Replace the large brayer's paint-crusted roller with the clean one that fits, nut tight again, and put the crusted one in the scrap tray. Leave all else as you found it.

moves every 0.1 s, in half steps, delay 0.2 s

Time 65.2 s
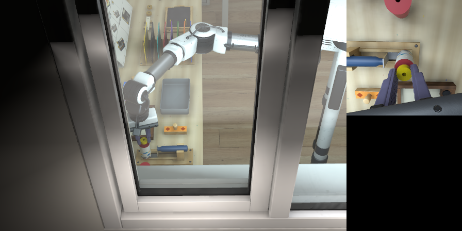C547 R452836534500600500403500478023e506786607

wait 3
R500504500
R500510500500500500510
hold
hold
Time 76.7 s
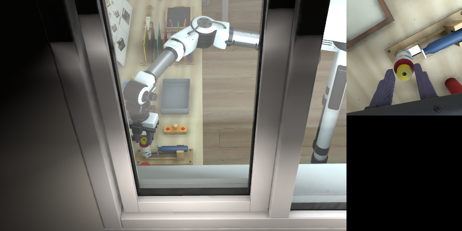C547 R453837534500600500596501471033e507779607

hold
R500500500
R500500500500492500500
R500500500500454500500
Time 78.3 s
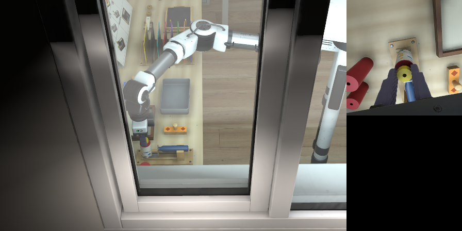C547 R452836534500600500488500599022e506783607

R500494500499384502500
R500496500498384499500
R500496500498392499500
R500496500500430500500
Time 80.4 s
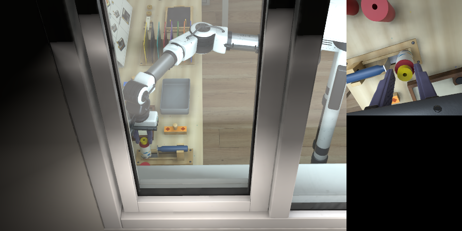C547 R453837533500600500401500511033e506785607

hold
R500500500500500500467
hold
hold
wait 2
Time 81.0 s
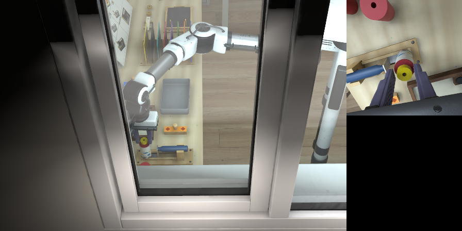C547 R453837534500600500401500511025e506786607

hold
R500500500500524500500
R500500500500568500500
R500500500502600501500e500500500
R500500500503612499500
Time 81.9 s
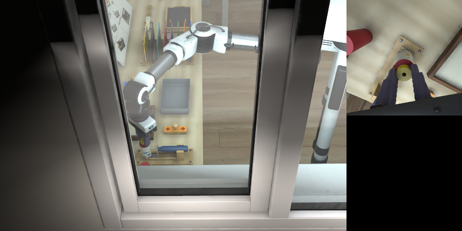C547 R452837534500600500442500581023e506785607

R500500500503612499500
R500500500503612499500
R500500500503614499500
R500500500501614498500e500500500
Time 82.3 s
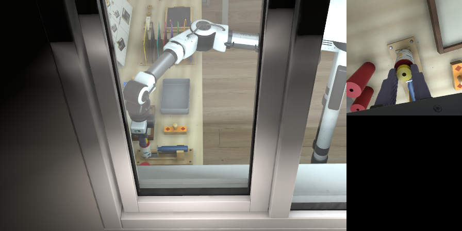C547 R452837534500600500521500598023e506783607

R500500500500614500500
R502500501503614499500
R502500501503614499500
R500500500501612498500
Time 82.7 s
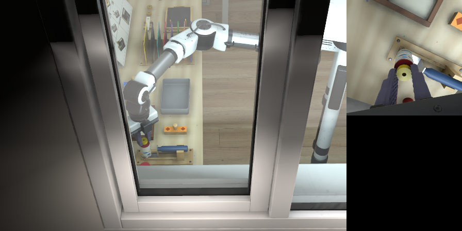C547 R452837534499600499586501551023e506782607

R500500500501588498500
R500500500501544498500
hold
hold
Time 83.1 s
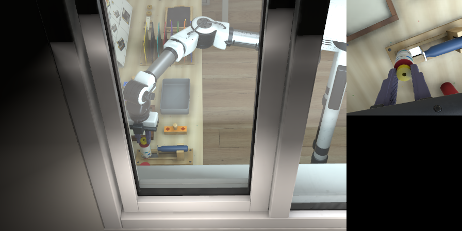C547 R452837534499600500597501477023e506780607

R501498498498454499500
R501498498498410499500
R500500500498390499500
R500500500498388499500
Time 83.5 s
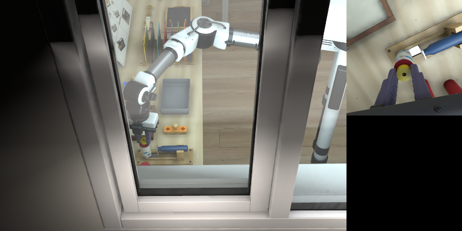C547 R452837534500600500599500484023e506780607

R500498500497386501500
R500498500497386501500
R502500501500386500500
R500500500500386500500
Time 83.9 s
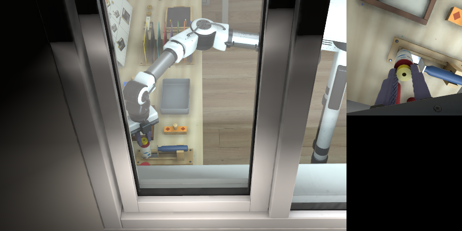C547 R452837534500600500579500561023e506782607

R500500500497386501500
R500500500497388501500
R500498500497388501500
R500500500499386502500
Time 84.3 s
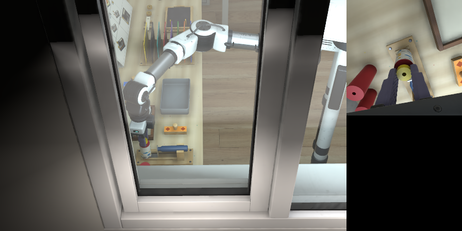C547 R453837534500600500508500600022e506783607

R500500500497386501500
R501498498498386499500
R501500498498386499500
R501500498498388499500
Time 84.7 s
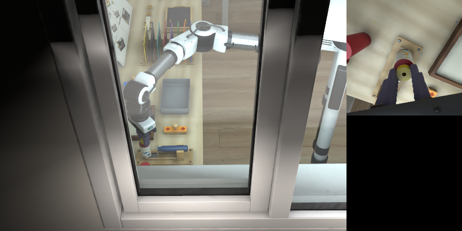C547 R452837534500600500432500574022e506785607

R501498498496396498500
R501498498496404498500
R500496500498408499500
R499496502498416499500
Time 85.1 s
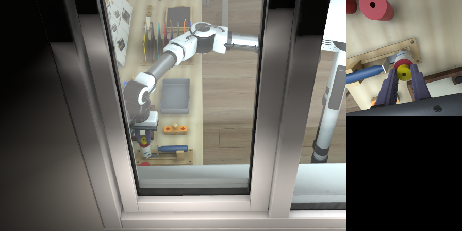C547 R452837534500600501400500502022e506786607

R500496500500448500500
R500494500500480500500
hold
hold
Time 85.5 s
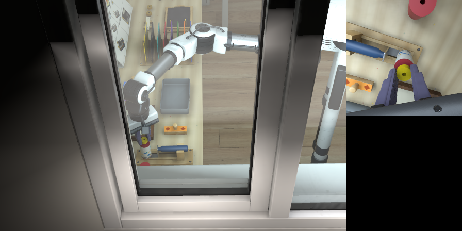C547 R453836534500600500414500449022e505786607

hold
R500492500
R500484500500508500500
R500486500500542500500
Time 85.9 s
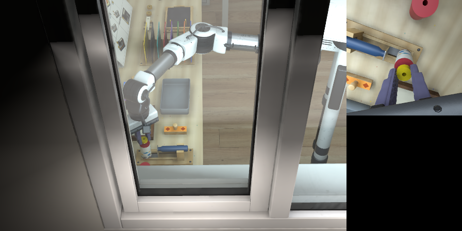C547 R453836534500600500415500447022e506786607

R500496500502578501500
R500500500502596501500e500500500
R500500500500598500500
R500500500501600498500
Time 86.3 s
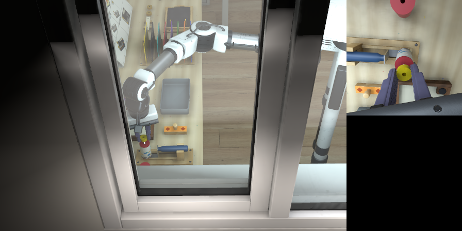C547 R452833534500600500401500483023e506784607

R500498500501594498500
R501494498502566501500
R506490496502536501500
R528506478500522500500
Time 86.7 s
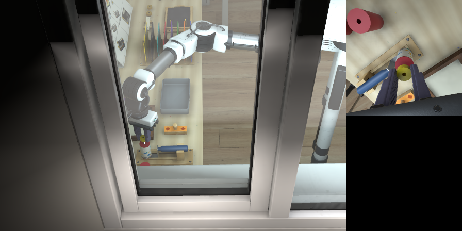C547 R453833534500600500413501549023e506784607

R554526457500524500500
R571540443500528500500
R576544439500528500500
R577548439500528500500
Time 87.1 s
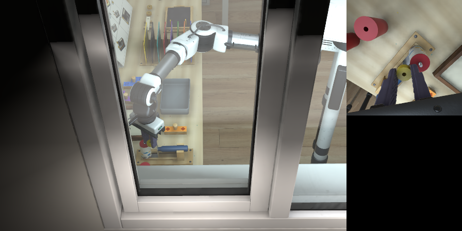C547 R460836527500600500424500565023e506783606

R575552440501528498500e495528473
R560560453501522498500
R539566470500516500500
R518558486500510500500
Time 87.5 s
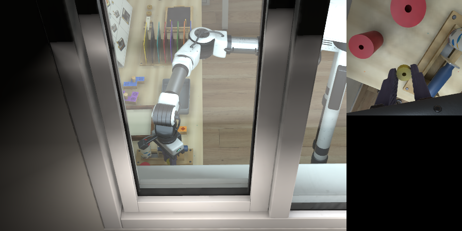C547 R476847515500600500439500579023e505787602

R504540495500506500500
R501524498
R500514500500502500519
R500508500
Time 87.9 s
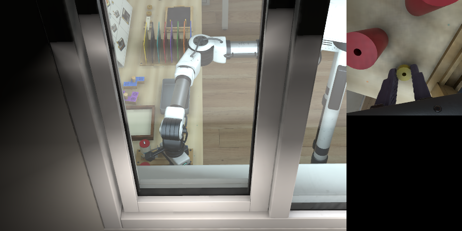C547 R480857512500600500445500583023e504793599

hold
hold
hold
hold
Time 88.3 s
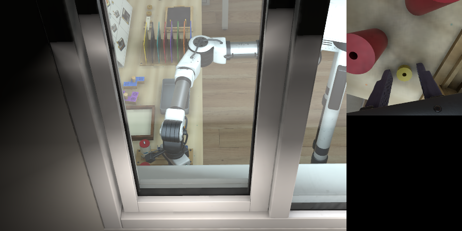C547 R480859512500600500445500584042e504794599

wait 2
R498484499497500505500
R496464500495502511500
R491446505491504520500
R483440512488506525504
R472450522486508529500
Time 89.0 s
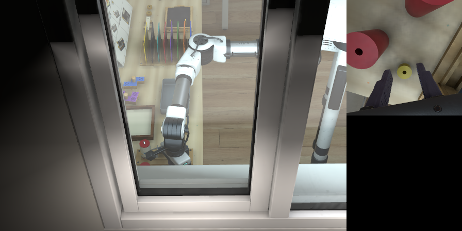C547 R479855512496600499446499584042e504792601

R463464531485508531507
R458472538485506533500
R459474540483506532510
R459474540483508532500
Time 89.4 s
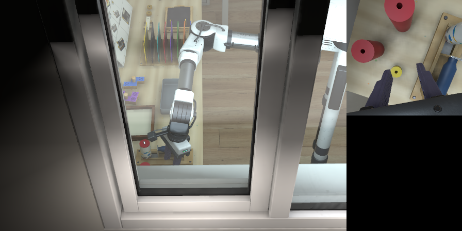C547 R474845516476596490450497587042e506785611

R457474539483508532509
R457476539483506532500
R459476540484506530500
R464476538484506528500
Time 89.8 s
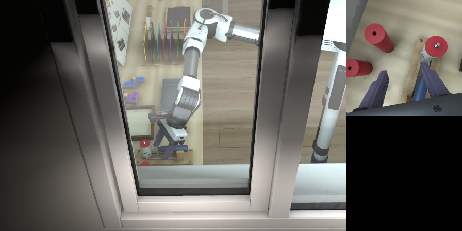C547 R465839525454586480455497589055e510783625

R469478532486504524503
R476486522489502519500
R484492515492502512500
R490498511495502506500
